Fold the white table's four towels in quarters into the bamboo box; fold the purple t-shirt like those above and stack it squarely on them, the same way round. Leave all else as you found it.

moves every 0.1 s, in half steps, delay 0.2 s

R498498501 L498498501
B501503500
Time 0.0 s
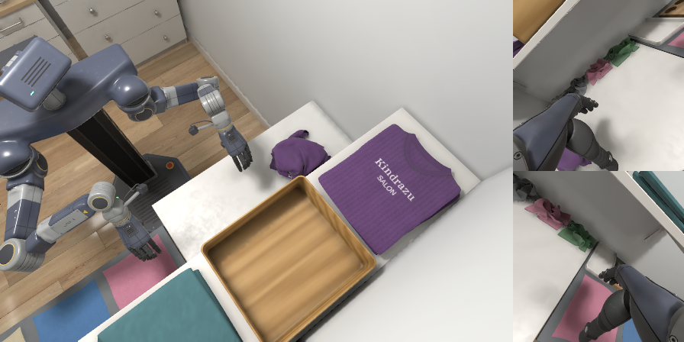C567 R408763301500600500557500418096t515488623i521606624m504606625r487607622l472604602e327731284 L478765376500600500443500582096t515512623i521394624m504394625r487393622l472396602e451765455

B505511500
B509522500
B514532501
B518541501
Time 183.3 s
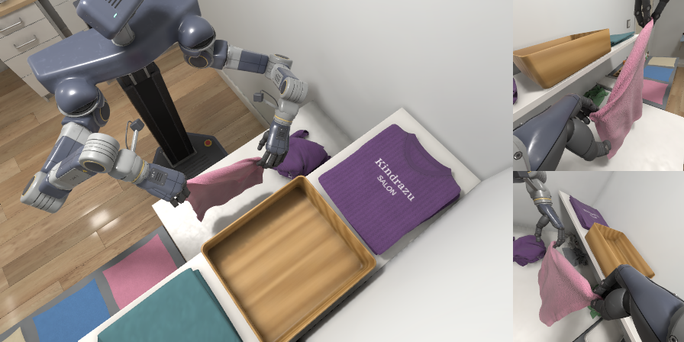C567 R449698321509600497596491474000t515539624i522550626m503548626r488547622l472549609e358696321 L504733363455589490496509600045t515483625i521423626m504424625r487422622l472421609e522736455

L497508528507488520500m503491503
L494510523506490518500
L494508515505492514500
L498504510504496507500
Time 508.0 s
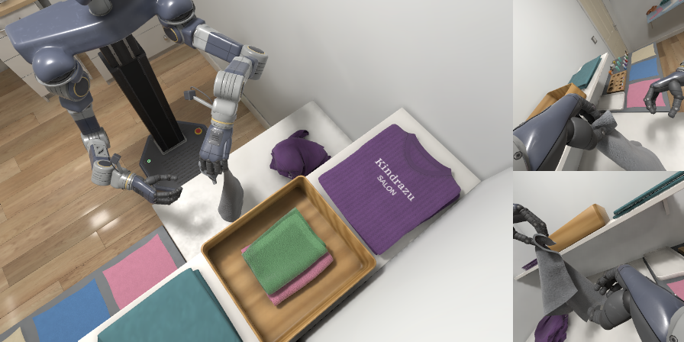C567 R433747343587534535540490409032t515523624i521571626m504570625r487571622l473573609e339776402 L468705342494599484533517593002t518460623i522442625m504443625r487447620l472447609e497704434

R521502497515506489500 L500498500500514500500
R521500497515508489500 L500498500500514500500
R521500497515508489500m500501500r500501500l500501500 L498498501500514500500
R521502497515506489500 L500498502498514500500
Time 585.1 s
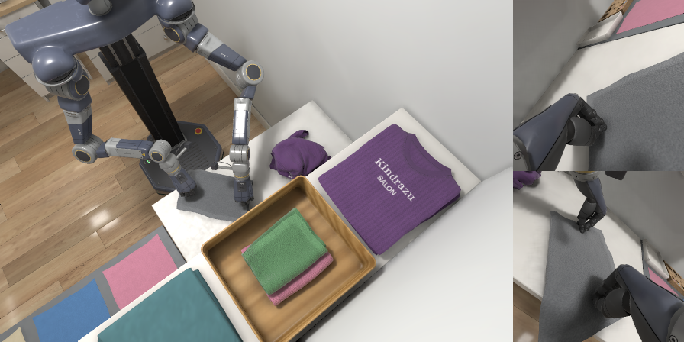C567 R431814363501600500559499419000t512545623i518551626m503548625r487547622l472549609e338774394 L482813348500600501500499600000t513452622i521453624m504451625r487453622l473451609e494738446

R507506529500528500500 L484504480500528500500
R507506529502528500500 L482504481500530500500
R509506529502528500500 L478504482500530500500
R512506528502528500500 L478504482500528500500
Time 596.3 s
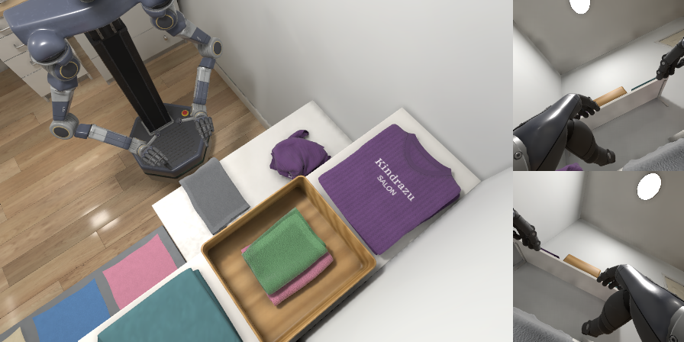C567 R407798384576509436505400493080t514499625i522594626m504594626r487595622l472596607e297785425 L446798411533509406496600508080t515500625i521406626m504406625r487405622l473407608e448784526

R500538502e500540500 L500538502e502540500
R498540501e500540500 L500540502e500540498
R498538501e500540500 L500538502e500540500
R500538502e500540500 L498536501e500540500
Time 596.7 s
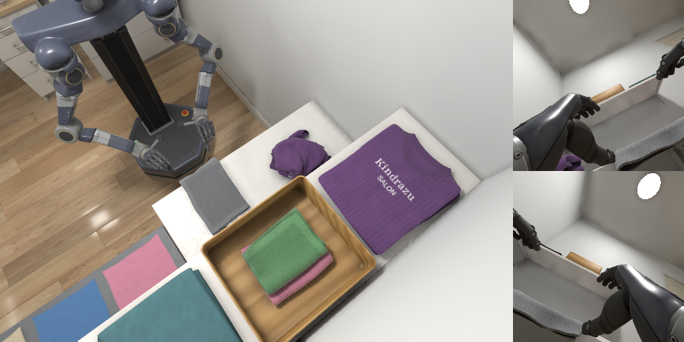C567 R407807384576509436505400493080t514499625i522594626m504594626r487595622l472596607e297794425 L446807410533509406496600508080t515500625i521406626m504406625r487405622l473407608e448793526

R500540502e500540498 L498538501e500540500
R500538502e500540498 L500540502e500540500
R500532502e498540500 L500534502e501540502
R500522500e496536501 L500522500e503534505
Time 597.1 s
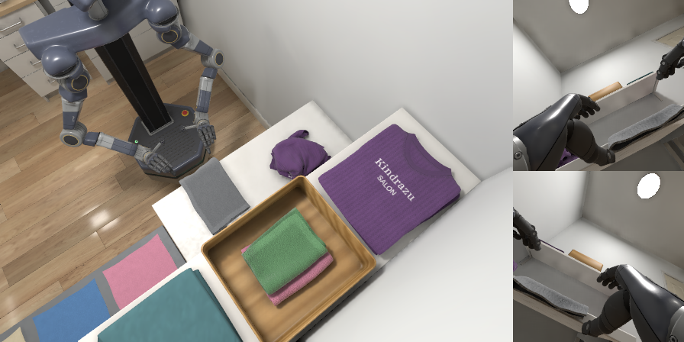C567 R407817384576509436505400493080t514499625i522594626m504594626r487595622l472596607e297806425 L446817411533509406496600508080t515500625i521406626m504406625r487405622l473407608e448804526

R498510500e496520501 L500510500e501520502
R498502501e500504500
hold
L498500501
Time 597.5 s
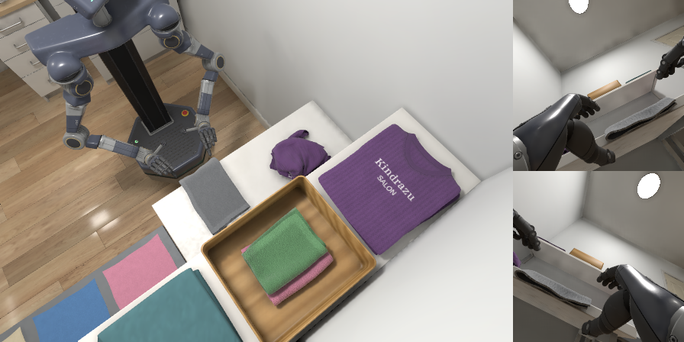C567 R407820384576509436505400493080t514499625i522594626m504594626r487595622l472596607e296810425 L446820410533509406496600508080t515500625i521406626m504406625r487405622l473407608e449809527

L498500501
Ri499501500 Lm500501500r500501500
R502500499t501502500m500499500 L500500498t500497500i499501500
R507498496t501499500i500502500l500499500 L502500492t500501500i500499500r500500499l499499500
R517498488t500502500i500498500m500498500r500498500l500498501 L503498480t500499500i499500500r500502500
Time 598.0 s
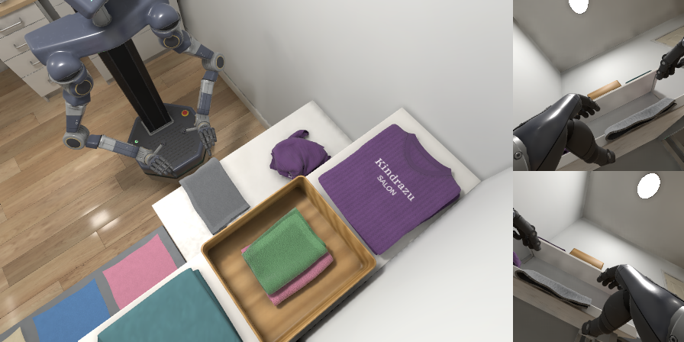C567 R407820384576509436505400493080t515499625i521595626m504594626r487595622l472596607e297810425 L446820410533509406496600508079t515500625i521406626m504406625r488405622l473407608e449809527

R527498482t500503500m500497500r500496500l500498501 L506498468t500492500i500504500m500503500r500504500l500502501
R535496476m500497500l500497501 L510498459t500497500i500503500m500504500l500502501
R540496471498500500500t500503500i500498500m500496500r500496500l501496501 L511498455500498500500t500497500i500503500m500505500r500504500l500503501
R538496472t500503500e540510495 L509498457i500503500e486512464
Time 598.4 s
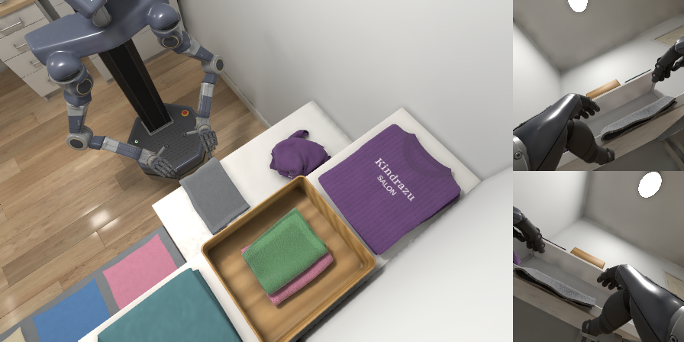C567 R413820379576509436505400493075t515502625i521593626m504591626r487591622l472593608e302812424 L448820403533509406496600508071t515495625i521409626m504409625r488409622l472408608e448810522

R534496478m500497500r500497500e534508494 L510498461t500498500m500502500r500502500e490510465
R525496483t500502500i500498500e527504492 L507496471t500501500i500499500l500501500
R515496489t500503500i500497500m500498500r500498500l500498501 L504496483t500496500i500501500m500502500r500504500l500502501
Ri500493500m500497500r500497500l500497501 L502498492t500497500i500503500m500504500l500503500
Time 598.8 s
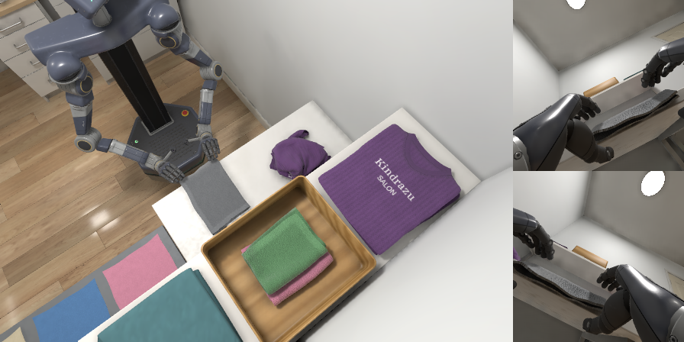C567 R421819374576508436505400493069t515505625i521591626m504587626r487588622l473590609e310814422 L450819394534509406495600508068t515495625i521411626m504412625r488411622l472410609e446812514

R500496500t500503500i500497500m500495500r500495500l500495500 L498496500i500505500m500505500r500505500l500505500
R497496503t500503500i500493500m500495500l500495500 L497494503t500497500m500505500r500504500l500504500
R497496503t500504500i500497500m500495500r500495500l500496500 L497496505t500496500i500504500m500505500r500505500l500504500
R499496504i500492500m500495500r500495500l500496500 L497496505t500497500m500505500r500505500l500505500
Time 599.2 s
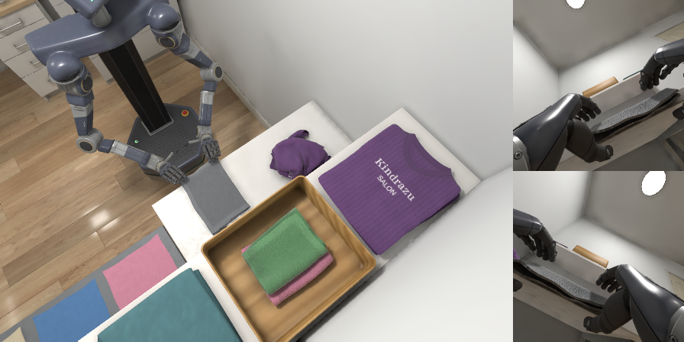C567 R422819373576508436505400493061t515508625i521585626m504583626r487583622l473584609e311813422 L450819393534509406495600508060t515491625i521415626m504417625r488417622l472415609e446812514

R497494503t500504500i500496500m500495500r500495500l500495500 L497496503t500496500i500505500m500505500r500505500l500505500
R497496505t500509499i500496499m500495499r500495500 L497496503t500496500i500504500m500505500r500505500l500505500
R497496505t500505499i500493499m500495499r500495500l500496500 L497496503498500500500t500495500i500506500m500505500r500505500l500505500
Rt500504500m500495500r500495500l500495500 L499496504t500495500i500505500m500505500r500505500l500505500
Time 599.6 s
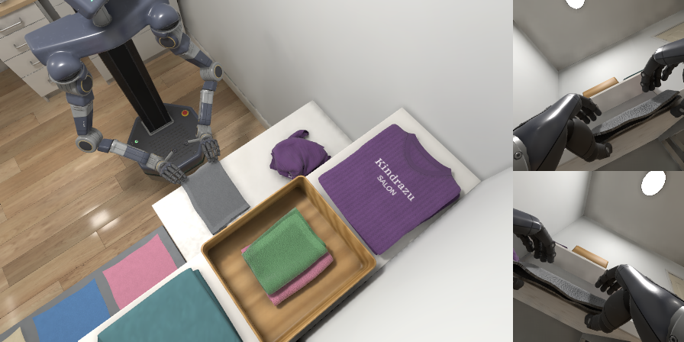C567 R421818374576508436505400493049t515514625i521579626m504577625r488577622l473579609e310813422 L450818394534509406495600508050t515487625i521420626m504423625r488423622l472421609e446812514

R498496501t500503500m499496500r500495500 L499496504t500494500i500506500m500505500r500505500l500505500
R498496501t500504500i500496500m499496500r500495500l500496500 L497496503i500506500m500505500r500505500l500504500
R497496503t500506500i500496500m500495500r500495500l500495500 L498496501t500495500i500507500m500505500r500505500l500504500
R497496503t500504500i500496500m500495500r500495500 L498496501t500494500i500507500m500505500r500504500l500504500
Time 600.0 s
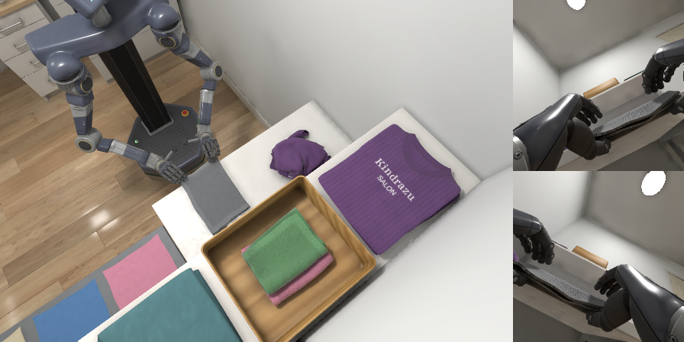C567 R421817374576508436505400493039t515519624i521572625m504572625r488572622l473574609e309813422 L450817395534508406496600507039t515481625i521426626m504429625r488428622l472427609e446812515

Rt500505500i500496500m500495500r500495500l500495500 L499496504t500494500i500507500m500505500r500505500l500505500
R500496502t500504500i500496500m500495500r500496500l500495500 Lt500494500i500506500m500504500r500504500l500505500
R499496504t500506500i500496500m500495500r500495500l500495500 L500496502t500494500i500505500m500504500r500505500l500505500
Ri500496500m500495500r500496500l500495500 L498496501t500494500i500505500m500504500r500504500l500504500
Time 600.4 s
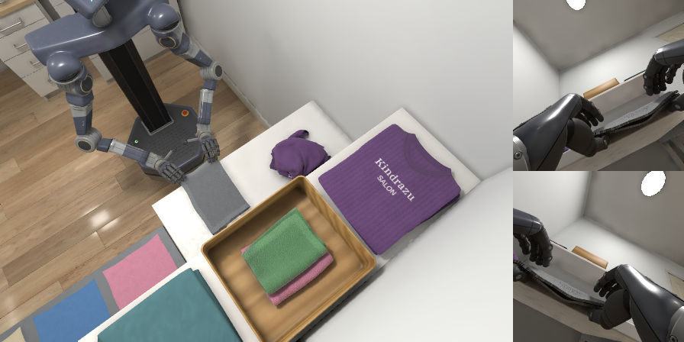C567 R421817375576508436505400493026t515525624i521567625m504565625r488565622l473568609e309813423 L449817395534509406496600507023t515474625i521435626m504436625r488435622l472433609e446812515

R498496501t500506500i500496500m500495500r500495500l500495500 L497496503t500494500i500505500m500505500r500505500l500505500
R498496501i500496500m500496500r500496500l500495500 Lt500494500i500505500m500505500r500504500l500504500
R497496503t500504500i500496500m500496500r500495500l500495500 L497496503t500495499i500504499m500502500r500507500l500507500
Rt499504500i500495500m500495500r500494500l500495500 Lt501487495i500509497m500504498r500508500l500507500
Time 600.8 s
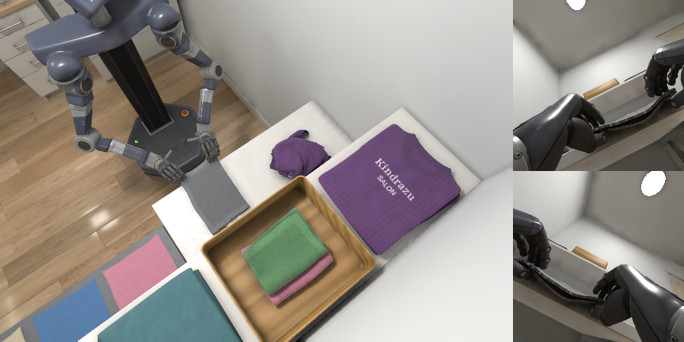C567 R421816375576508436505400493014t516531624i521562625m504559625r488559622l473561609e309813423 L449816395534509406496600507010t515467625i521441626m504441626r488441622l472439609e446812516

R498496501t499504500i500495500m500495500r500494500l500495500 Lt502480492i500512495m500506497l500507500
Rt500505500i500495500m500495500r500494500l500495500 L500498502t502480492i499512496
Rt500505500i500495500m500495500r500494499l500495500 Li499511496m500505498
Rt500506500i500494500m500494500r500495499l500495500
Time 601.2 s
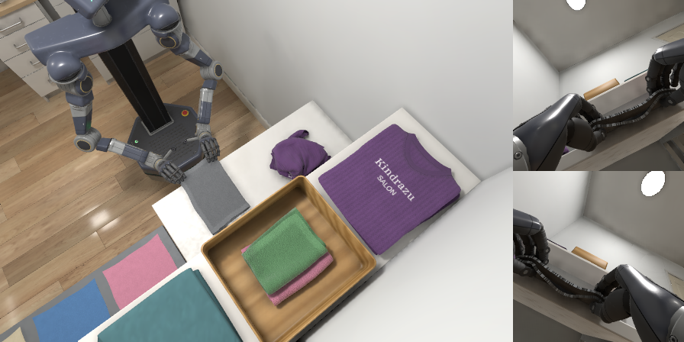C567 R420816375576508436505400493005t515535625i521556626m504554626r487552622l472555609e308813423 L449816395534508406496600507002t516461623i521445625m504444625r488448622l472447609e446812516

Rt500508499i500493499m500494499l500495500
Rt500504499i500492498 Lr500501500
Rt501512497 Lm501505498
Rt501521493i499489496m501493496
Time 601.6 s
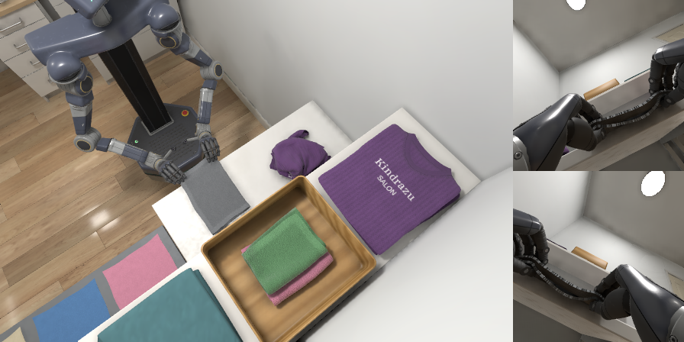C567 R420816375576508436505400493004t515534626i521554627m503551627r487548621l472550610e308813423 L449816395534508406496600507002t516461623i521445625m504444625r488449622l472447609e446812516

Rt502529489i498486494m501491495
Rt502529489
Re500496492
Re499490479
Ri501485494e499486471
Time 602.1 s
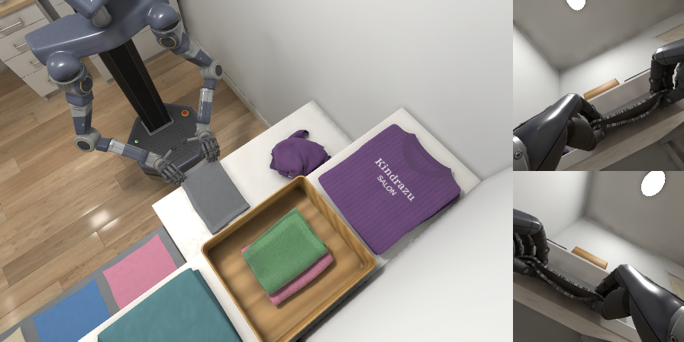C567 R420816375576508436505400493002t514536626i519553626m502551627r487547621l472549609e308813422 L449816395534508406496600507002t516461623i521445625m505443625r488449622l472447609e446812516

R500494502501500502500e496486472 L500494502502500500500
R500488502503500503500e492488482 L500488502505500503500
R500476500509500506500e483492494 L500476500509500506500
R502464499516500510500e474494504 L500462498514500510500
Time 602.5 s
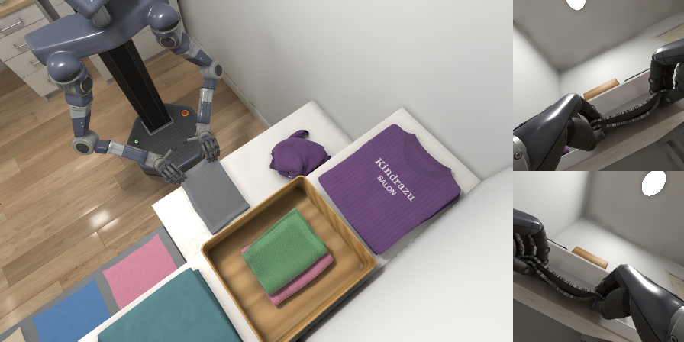C567 R420816375576509436506400493002t515536626i521553626m502551627r487547621l472549609e308811418 L449816395534509406495600508002t516461623i521445625m505444625r488450622l472448609e446812516

R501450496519500513500e471498516 L505450497519498513500
R503442495523500516500e477506527 L505442495525498514500m500505498e468512529
R504442493523500516500 L504442493523500514500i499511496e450520519
R506450493519500513500 L506448491519500513500
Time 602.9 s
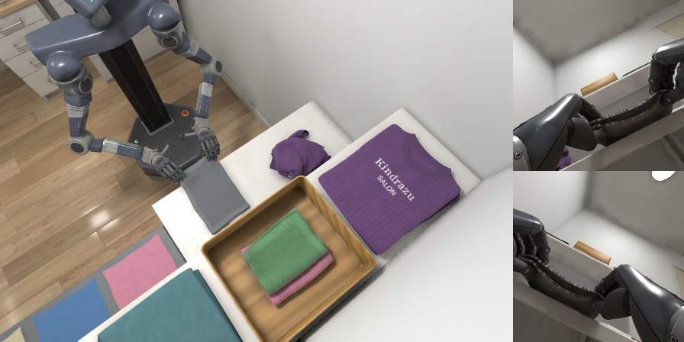C567 R421809374575521438513402482002t515536626i521553626m502551627r487547621l472549609e303809418 L450809395533522408488598519002t516461623i521445625m505444625r488450622l472448609e445812522

R506456491516500512500 L509456490518500513500t502481492m500505498e421530485
R507460489514500510500 L508460492514500510500e444522476
R506464491512500509500 L504464493511500507500t502480492e491506477
R506468493510500509500e512494474 L504468493511500507500e550486481
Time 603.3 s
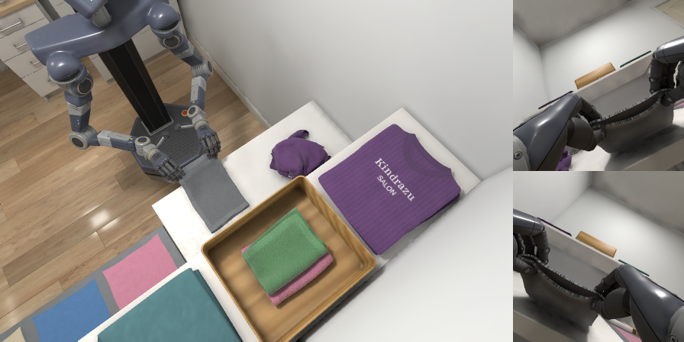C567 R422797372571541443525409466001t515536626i521553626m502550626r487547621l472549609e305815429 L452797392530541414476591535002t515462624i520446625m504444624r488450622l472448609e429818521

R504470491509500506500e507484456 L506470491511500507500i500511495m500505498r500501500l500501500
R506470491511500507500e502472433 L507470489511500507500
R507456487516500510500e505444394 L509456488516500512500i500511496e603448459
R510438484523500516500e515418372 L510438484523500516500e616424440
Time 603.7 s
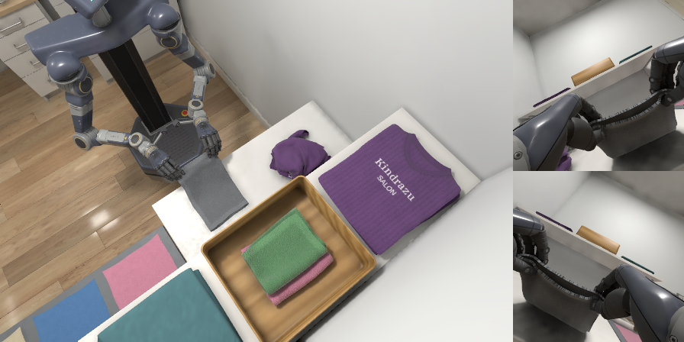C567 R424791370569548446529413460001t515535626i521553626m502550626r487547621l472549609e307813423 L453791391527548417472587541002t515462624i520446625m504444624r488450622l472448609e439815518

R514428483525500516500e528404377 L511430482525500516500e610408428
R514426485523500516500e534402397 L511426482523500516500e589404429
R512424486521500515500e536400414 L511422482521500515500e572402431
R512420486521500513500e538398429 L510420484521500513500e557400436
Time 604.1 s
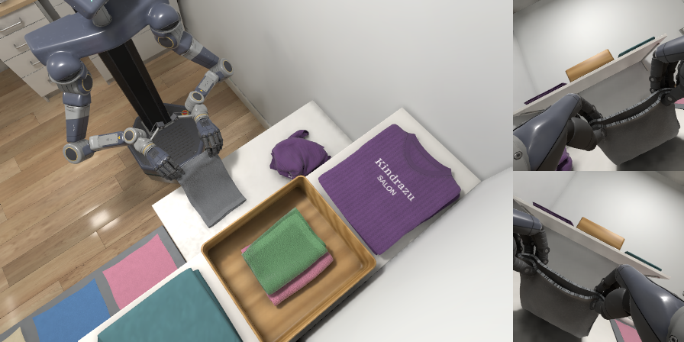C567 R426779367563563454538424448001t515535626i521553626m502550626r487547621l472549609e310797399 L455779387522563425464576553001t516462624i522446625m504445624r488450622l472448609e463800506

R512418486523500514500 L508418485521500513500e543400441
R509418488521500513500 L507418487521500515500e530402446
R506420491519500513500 L506418491521500515500
R503420495519500513500 L503418495519500513500
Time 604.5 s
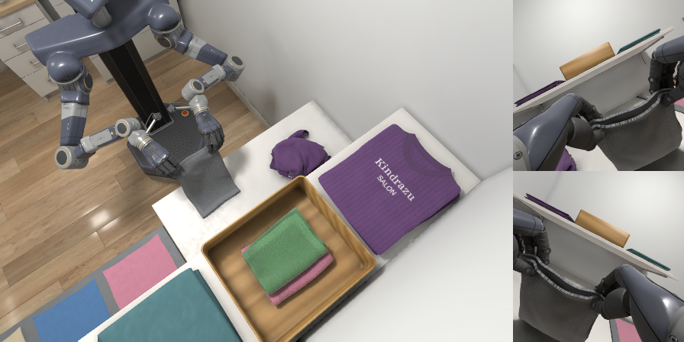C567 R429760363554578467547440435001t515535626i521553626m502550626r487547621l472549609e321769380 L458760383513577438455560566001t516462624i522446625m504445624r488451622l472448609e477772489

R502420500516500510500 L499420498514500510500
R500420502513500507500e529428491 L498422500510500509500e499428469
R500422500511500507500e524430496 L500422502511500507500e496430472
R500420500511500507500 L500420502511500507500e493430471
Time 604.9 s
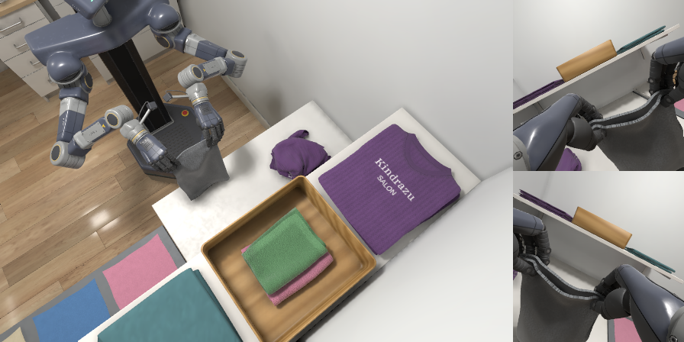C567 R430743362547586478551454428001t515535626i521553626m502550626r487547621l472549609e328752377 L458743382505586449450547573001t516462624i522446625m504445624r488451622l472448609e478755480

R500420502510500509500 L500420500511500507500
R500422502508500508500 L500420500511500507500
R498420501509500506500 L500420502511500507500
R498422501511500507500e531432516 L497422503509500506500
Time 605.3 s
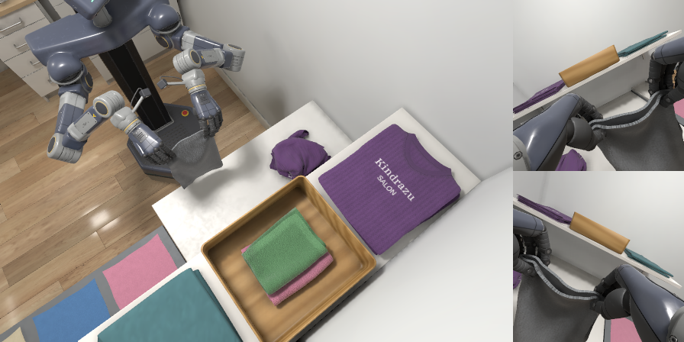C567 R430726363541590485554463425001t515535626i521553626m502550626r487547621l472549609e335737378 L458725382500590456448537577001t516462624i522446625m504445624r488451622l472448609e475739474

R497428503509500506500e524434518 L497428503507500506500
R497438503507502504500 L497438503507500506500
R499454504505502503500 L499456504505500503500
R500472502503500503500e520484511 L500472502503500503500
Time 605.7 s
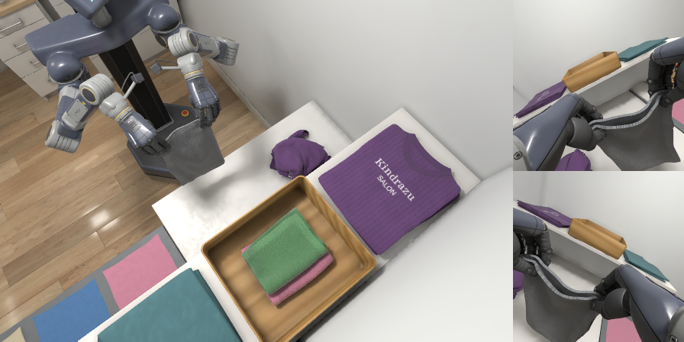C567 R429709363537593492556471422001t515535626i521553626m502550626r487547621l472549609e341723382 L458709382495593463446529579001t515462624i522447625m504445624r488451622l472448609e470726470

R500488502e516500504 L500486502
hold
hold
hold
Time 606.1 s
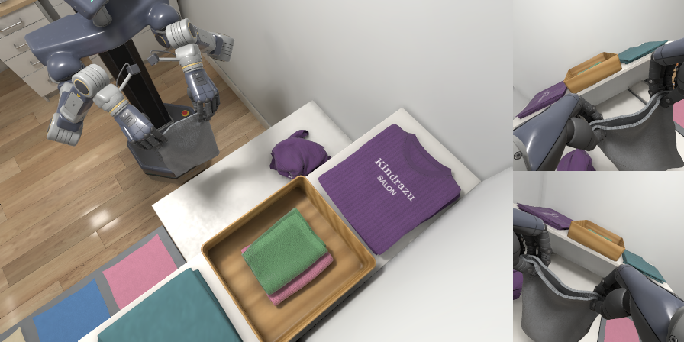C567 R429704363535594494556474421001t515535626i521553626m502550626r487547621l472549609e343721383 L458704383493593465446526580001t515462624i522447625m504445624r488451622l472448609e468722469

hold
hold
R498498501
R498492501 L498494501
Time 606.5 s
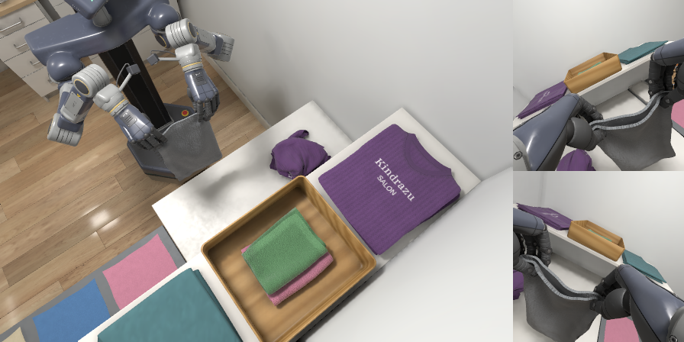C567 R429704363535593494556474421001t515535626i521553626m502550626r487547621l472549609e344721383 L458704383493593465446526580001t515462624i522447625m504445624r488451622l472448609e468722469

R497486503e502488500 L497486503e500484502
R499478504e500480498 L497478503e501476502
R499472504e500474498 L499472504e500472500
R498468501e502470500 L500468502e499468498
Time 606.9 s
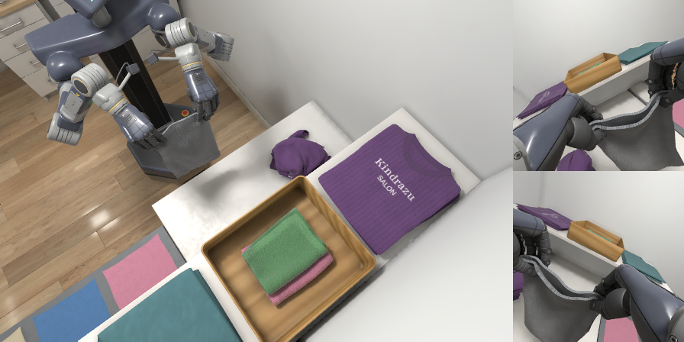C567 R429703363535594494556474421001t515535626i521553626m502550626r487547621l472549609e344720383 L457703383493593465446526580001t515462624i522447625m504445624r488451622l472448609e468721469

R498462501e502464500 L500462502e497462497
R500454502e503458503 L498454501e495458497
R499450504e505456503 L497452503e493456496
R497456503e504462501 L497458503e497460497
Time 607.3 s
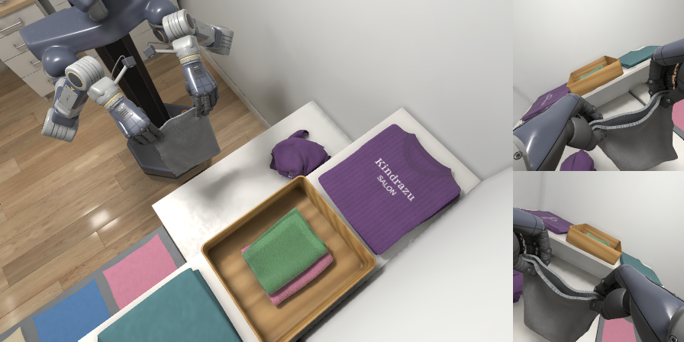C567 R429696363535594494556474421001t515535626i521553626m502550626r487547621l472549609e344713383 L458696383493593465446526580001t515462624i522447625m504445624r488451622l472448609e468713470

R498462501e502466499 L500462502e499462498
R498464500e500466498 L500462502e499464498
R498462501e500464500 L500462502e499462498
R497462503e500464500 L497462503e499464498
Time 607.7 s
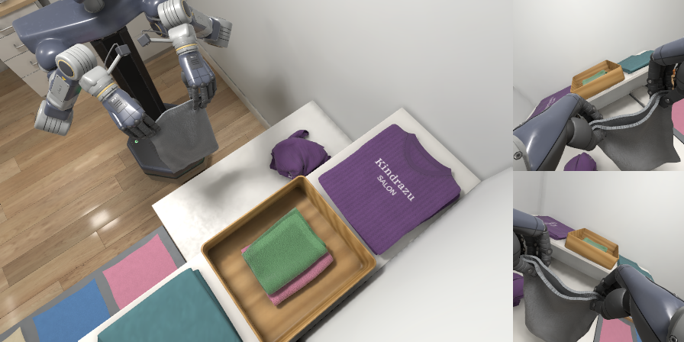C567 R429685363535593494556474421001t515535626i521553626m502550626r487547621l472549609e344701384 L457685383493593465446526580001t515462624i522447625m504445624r488451622l472448609e468702469

R499460504e502464500 L497460503e499462498
R500462502e502464499 L498462501e499462498
R500460502e502462499 L500460502e499462498
R498458501e502460500 L500458502e499460498
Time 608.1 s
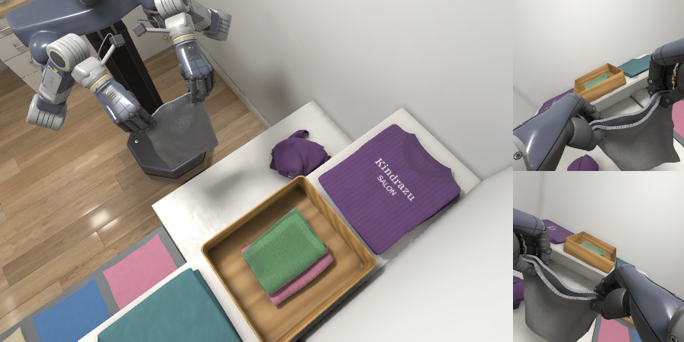C567 R429676363535593494556474421001t515535626i521553626m502550626r487547621l472549609e344693384 L457676383493593465446526580001t515462624i522447625m504445624r488451622l472448609e468693469

R497458503e502462500 L499458504e499460498
R497460503e502464500 L497460503e499462498
R497460503e502464500 L497460503e499462498
R500460502e502464500 L498460501e499462498
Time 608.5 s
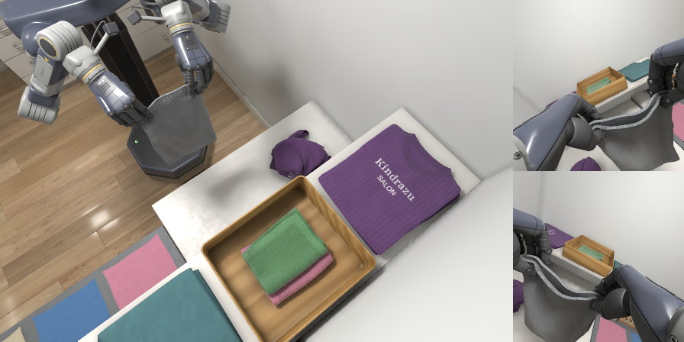C567 R429668363535593494556474421001t515535626i521553626m502550626r487547621l472549609e344684384 L458668383493593465446526580001t515462624i522447625m504445624r488451622l472448609e467685469

R500462502e502464499 L500462502e499462498
R498462501e500464498 L500462502e499462498
R498460501e500462500 L499462504e499462498
R497460503e502464500 L497460503e499462498
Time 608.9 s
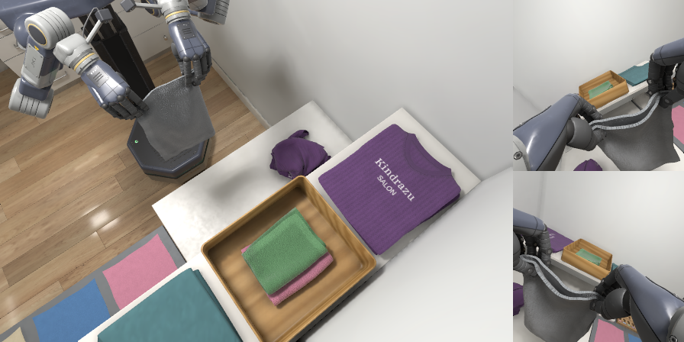C567 R430659363535593494556474421001t515535626i521553626m502550626r487547621l472549609e344676384 L458659383493593465446526580001t515462624i522447625m504445624r488451622l472448609e468676469

R497462503e502464499 L497460503e499462498
R499458504e502460500 L497458503e499460498
R500458502e502460500 L500460502e499460498
R499460504e502464499 L500460502e499462498
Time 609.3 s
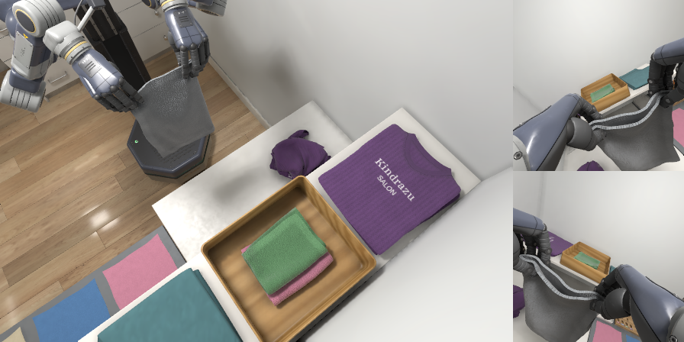C567 R429652363535593494556474421001t515535626i521553626m502550626r487547621l472549609e344669384 L457651383493593465446526580001t515462624i522447625m504445624r488451622l472448609e468670469

R497460503e502462499 L499460504e499460498
R498458501e502460500 L497458503e499460498
R498458501e502460500 L497458503e497458497
R497462503e502464500 L497460503e499462498
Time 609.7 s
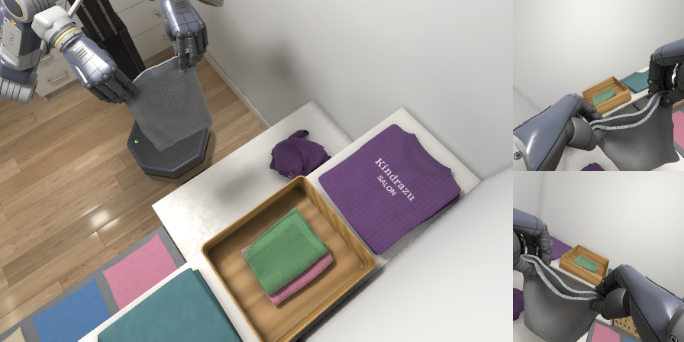C567 R429642363535594494556474421001t515535626i521553626m502550626r487547621l472549609e344658384 L458642383493593465446526580001t515462624i522447625m504445624r488451622l472448609e468658469

R497462503e502464500 L498462501e499464498
R498462501e502464500 L500462502e499464498
R500462502e502464500 L499462504e499464498
R499464504e502466499 L497464503e499464498
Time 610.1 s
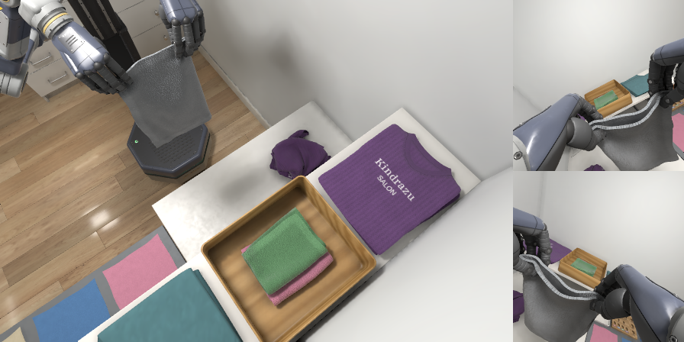C567 R429633363535594494556474421001t515535626i521553626m502550626r487547621l472549609e344649384 L457633382493593465446526580001t515462624i522447625m504445624r488451622l472448609e468650469

R499460504e502464499 L497462503e499462498
R497458503e502460500 L499458504e499460498
R497460503e502462500 L499460504e499462498
R497462503e502466499 L497462503e499464498
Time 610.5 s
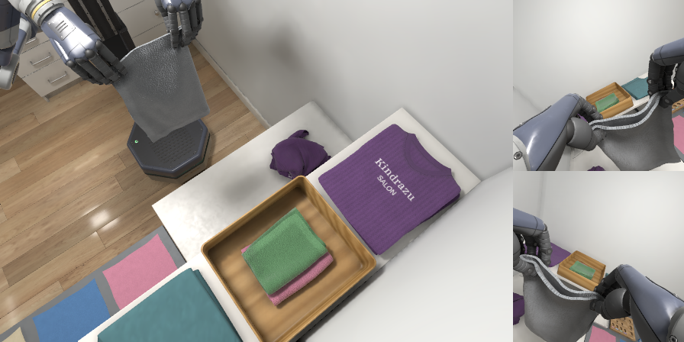C567 R430626363535593494556474421001t515535626i521553626m502550626r487547621l472549609e344643384 L457626383493593465446526580001t515462624i522447625m504445624r488451622l472448609e468644469

R498464501e500466498 L498466501e500464498
R498470501e499470496 L498470501e502468499
R497478503e499478496 L500478502e502478499
R499486504e502488499 L499486504e499486498
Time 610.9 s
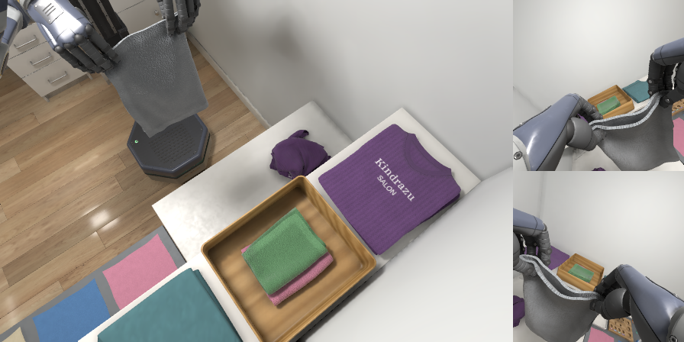C567 R429617363535593494556474421001t515535626i521553626m502550626r487547621l472549609e344633383 L457617383493593465446526580001t515462624i522447625m504445624r488451622l472448609e468634470

R500494502e504496501 L497492503
hold
hold
hold
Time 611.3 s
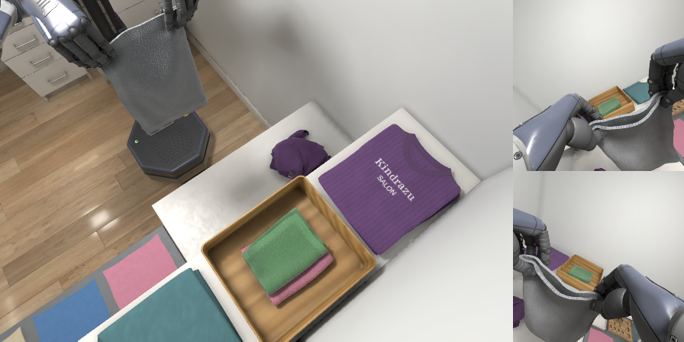C567 R430615363535594494556474421001t515535626i521553626m502550626r487547621l472549609e343632383 L458614383493593465446526580001t515462624i522447625m504445624r488451622l472448609e468632470

hold
hold
Le491516479
Le483524467
